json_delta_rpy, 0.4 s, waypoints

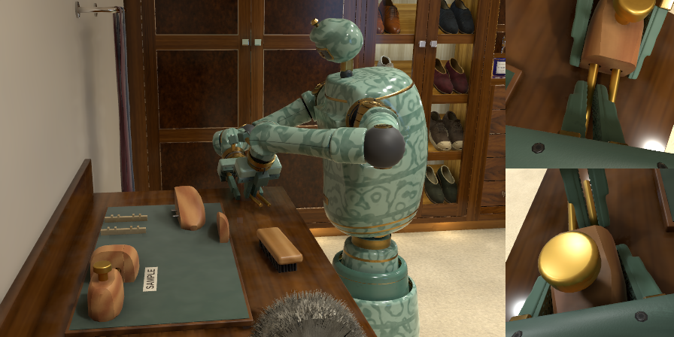R 428 197 17, -21 84 -51, 97 24 0, 55. L 429 244 35, 12 -54 -83, -97 -24 1, 8. Base. Camera 599 1671 499, -12 -96 -27, -99 12 1

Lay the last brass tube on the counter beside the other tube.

{"right": {"position": {"x": 0.5, "y": -0.1, "z": -0.5}, "rotation": {"roll": 0.0, "pitch": -0.1, "yaw": 0.0}, "grip": 0.41}, "left": {"position": {"x": 0.2, "y": 2.7, "z": 0.4}, "rotation": {"roll": -0.1, "pitch": 0.0, "yaw": -0.1}, "grip": 0.17}}
